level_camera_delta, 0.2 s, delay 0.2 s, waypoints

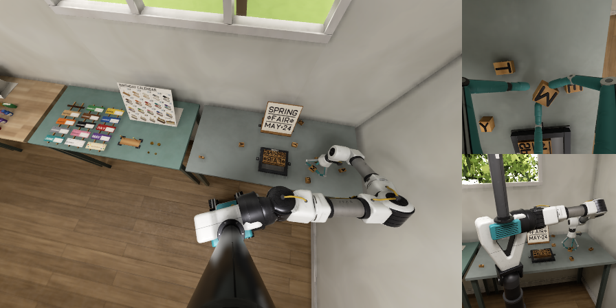R 588 1082 315, 0 100 0, -73 0 -69, 43, tips 0 -27 171, 25 13 172, -25 13 172. Base. Camera 1128, -1 93 36, 100 1 0

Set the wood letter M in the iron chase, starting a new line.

R380500500499562502486t500500500i495499498m505499499 B500500500
